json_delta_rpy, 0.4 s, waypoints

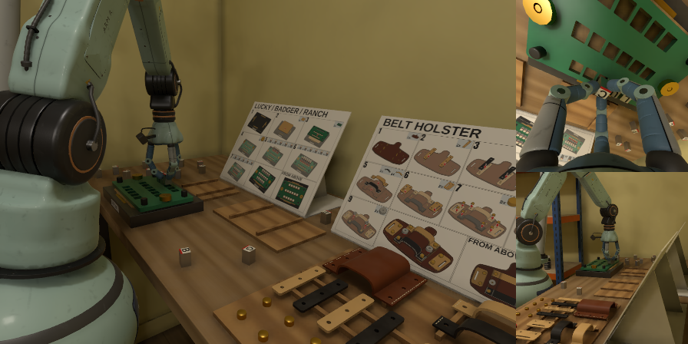R 264 316 77, 0 -1 -100, 0 100 -1, 16, tips 0 -13 145, 14 9 146, -16 8 146. Base. Camera -66 -531 337, 59 76 -27, 80 -60 3

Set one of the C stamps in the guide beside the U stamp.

{"arm": {"position": {"x": -0.9, "y": -0.4, "z": -10.4}, "rotation": {"roll": 0.0, "pitch": 0.0, "yaw": 0.7}, "grip": 0.01, "thumb": {"thumb_x": 0.0, "thumb_y": 4.8, "thumb_z": -2.6}, "index": {"index_x": -11.0, "index_y": -3.5, "index_z": -5.0}, "middle": {"middle_x": 12.4, "middle_y": -4.2, "middle_z": -5.4}}, "base": {"forward": -0.3, "left": -0.4, "turn_left": 0.0}}
